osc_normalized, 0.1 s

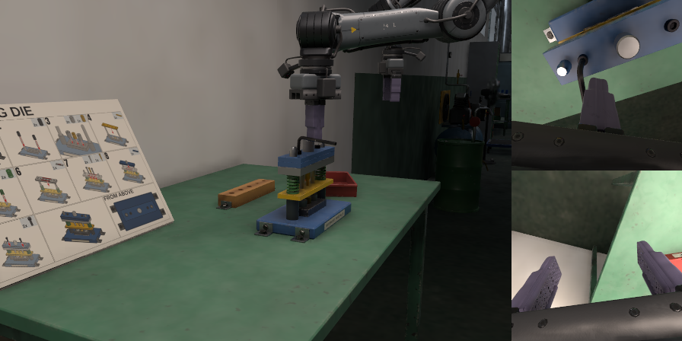R 244 -306 1102, 0 0 -100, 0 100 0, 94. L 552 344 1047, 0 1 -100, -85 -52 0, 0. Base. Camera 646 1361 1160, 3 -98 -18, -100 -3 0

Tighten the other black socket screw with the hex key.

[0.000, 0.000, 0.000, 0.000, 0.000, 0.000, -1.00, 0.075, 0.041, -0.001, 0.000, 0.002, 0.062, 1.00, 0.000, 0.000, 0.000]
